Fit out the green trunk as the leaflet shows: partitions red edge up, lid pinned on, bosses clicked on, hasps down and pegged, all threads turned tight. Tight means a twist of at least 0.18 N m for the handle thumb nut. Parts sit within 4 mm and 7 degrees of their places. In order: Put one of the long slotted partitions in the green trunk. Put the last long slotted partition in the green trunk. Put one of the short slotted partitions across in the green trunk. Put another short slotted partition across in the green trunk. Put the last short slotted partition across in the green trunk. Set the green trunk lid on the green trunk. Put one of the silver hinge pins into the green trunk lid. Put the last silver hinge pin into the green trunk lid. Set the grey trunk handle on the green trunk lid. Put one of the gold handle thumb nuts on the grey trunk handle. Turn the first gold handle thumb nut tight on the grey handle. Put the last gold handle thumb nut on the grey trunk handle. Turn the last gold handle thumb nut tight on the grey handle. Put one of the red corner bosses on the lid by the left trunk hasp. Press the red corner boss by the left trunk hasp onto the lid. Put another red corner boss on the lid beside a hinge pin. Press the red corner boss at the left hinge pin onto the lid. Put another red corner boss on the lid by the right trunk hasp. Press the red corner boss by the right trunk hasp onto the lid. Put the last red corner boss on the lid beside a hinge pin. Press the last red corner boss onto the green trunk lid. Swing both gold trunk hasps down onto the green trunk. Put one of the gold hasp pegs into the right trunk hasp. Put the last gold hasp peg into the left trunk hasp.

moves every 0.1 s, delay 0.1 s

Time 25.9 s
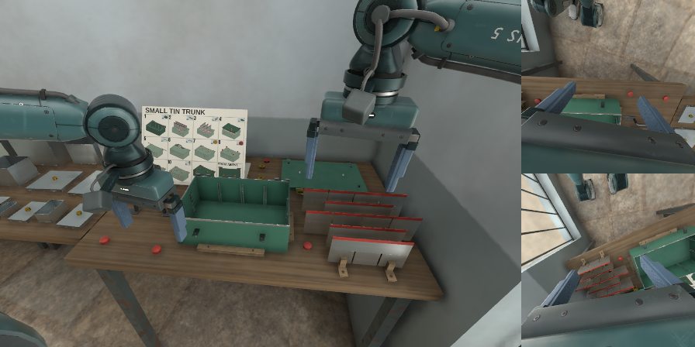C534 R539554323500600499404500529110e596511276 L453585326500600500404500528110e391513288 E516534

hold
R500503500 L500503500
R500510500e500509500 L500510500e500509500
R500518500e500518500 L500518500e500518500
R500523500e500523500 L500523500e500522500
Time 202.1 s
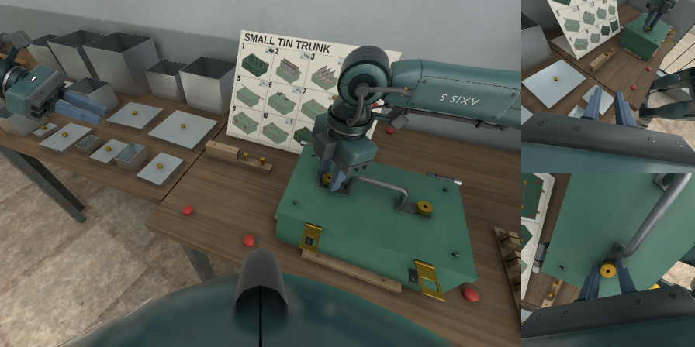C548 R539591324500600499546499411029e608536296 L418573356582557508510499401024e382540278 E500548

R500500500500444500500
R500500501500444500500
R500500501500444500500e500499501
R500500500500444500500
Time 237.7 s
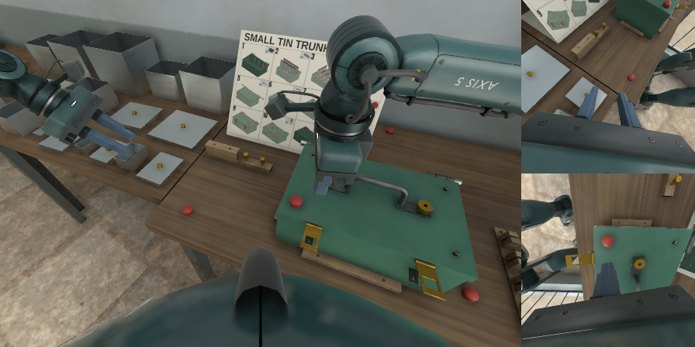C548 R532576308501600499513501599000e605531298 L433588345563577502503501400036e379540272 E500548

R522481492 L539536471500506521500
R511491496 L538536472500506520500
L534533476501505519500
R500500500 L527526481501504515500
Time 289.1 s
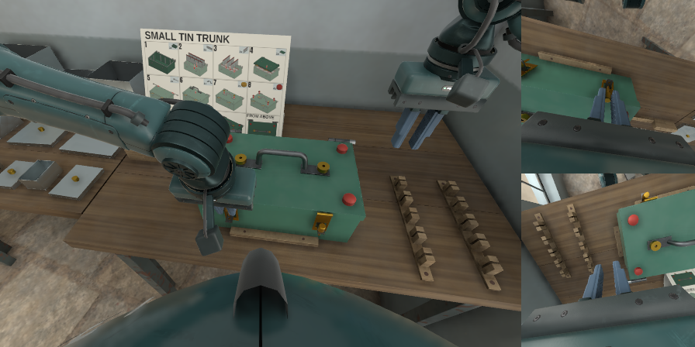C548 R567567325500600499401500514019e623532281 L488591308502597526401499513012e414520303 E500548

hold
hold
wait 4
L500503500501500500500
L499506500502500500500
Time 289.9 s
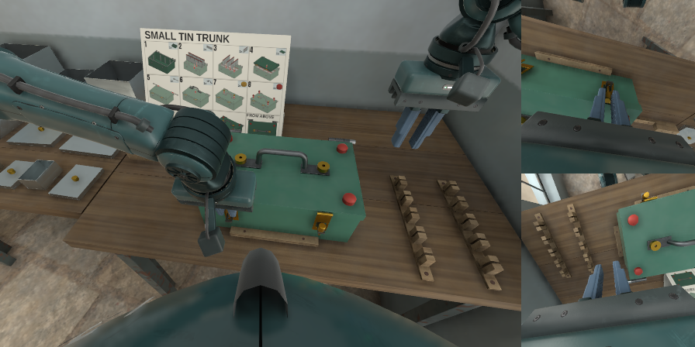C548 R567567325500600499401500514019e623532281 L488593309502597526401499513012e415522303 E500548

L499507500
L500506500
L500504500
hold
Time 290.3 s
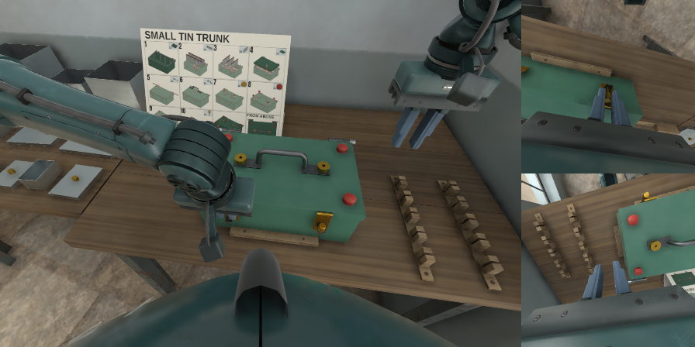C548 R567567325500600499401500514019e623532281 L488596309502596527401499512012e415523304 E500548

hold
hold
L500506500
L500512500
L500512500
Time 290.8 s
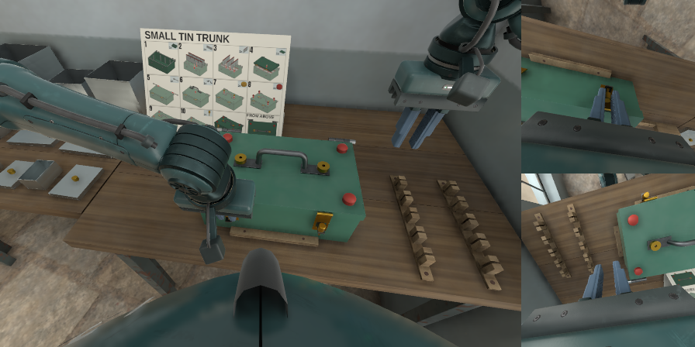C548 R567567325500600499401500514019e623532281 L488597309502596527401499513012e415524304 E500548

L501508500
L501504500
hold
hold
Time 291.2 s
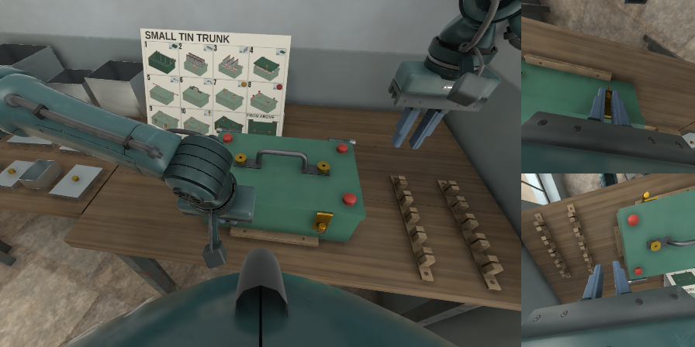C548 R567567325500600499401500514019e623532281 L488600309502596528401499512012e416526305 E500548

L500501500
L500500500500501500512
hold
hold
hold
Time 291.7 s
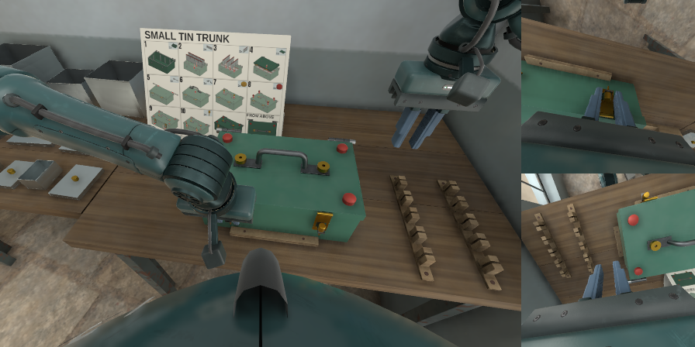C548 R567567325500600499401500514019e623532281 L488600309502596528401499513024e415526305 E500548

hold
hold
R500500500500500500540 L499489497499500501500
R500500500500500500540 L494478494498500501540
R500500500500500500540 L477473495494500501540
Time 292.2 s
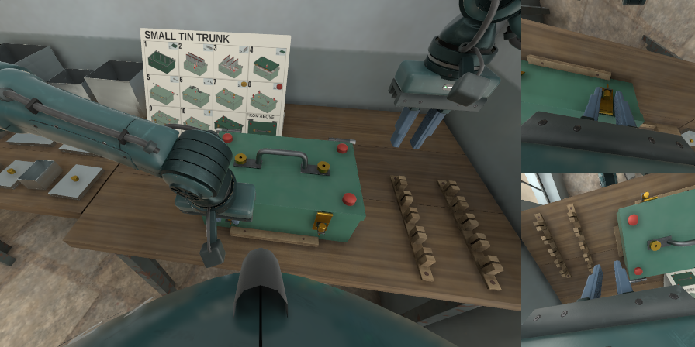C548 R567567325500600499401500514027e623532281 L487597308502596527401498513024e415525304 E500548

R500500500500500500539 L458472496488500501540
L449472497485499501532e449490462
L450473497485500501500e456492461
L462479498488500501500e470498471
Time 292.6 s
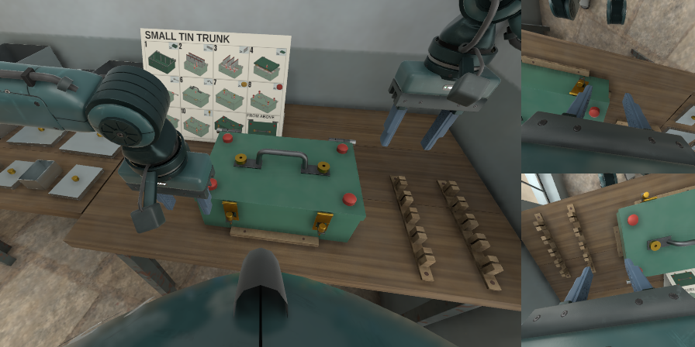C548 R567567325500600499401500514063e623533281 L470585306501600510401499513060e398520293 E500548

L474486499492500501500
L487493500
L496498499499500501500
hold
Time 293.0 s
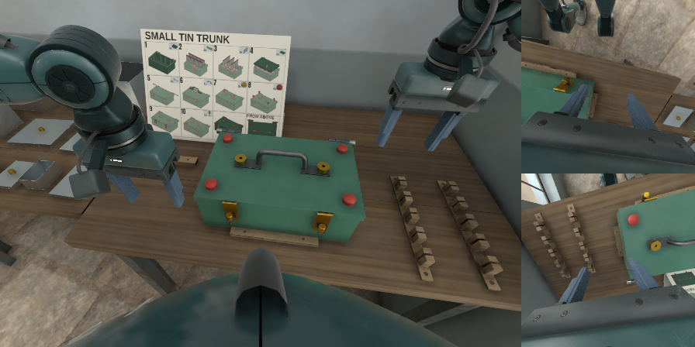C548 R567567325500600499401500514070e623533281 L460580306500600500401500513070e389520283 E500548

hold
hold
hold
hold
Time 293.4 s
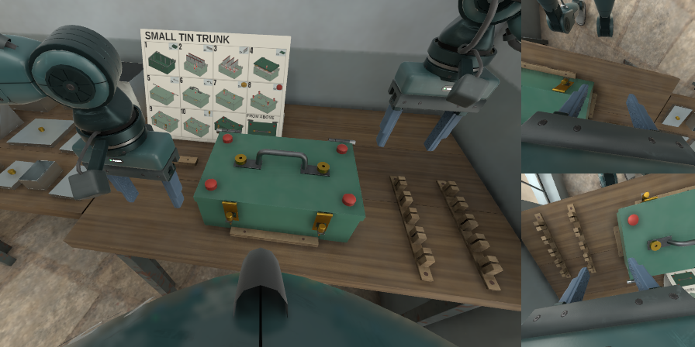C548 R567567325500600499401500514070e623533281 L460580305500600500401500513070e389520283 E500548

hold
hold
hold
hold
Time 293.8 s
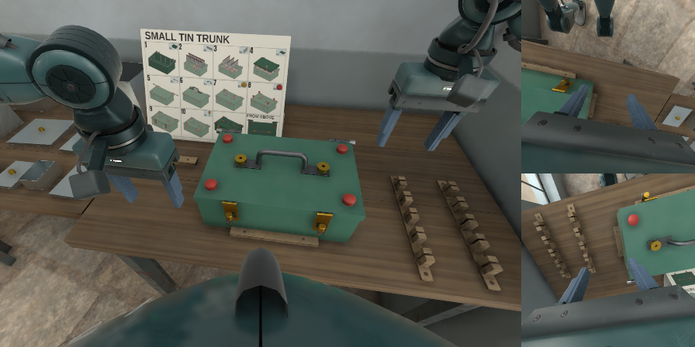C548 R567567325500600499401500514070e623533281 L460580305500600500401500513070e389520283 E500548

done
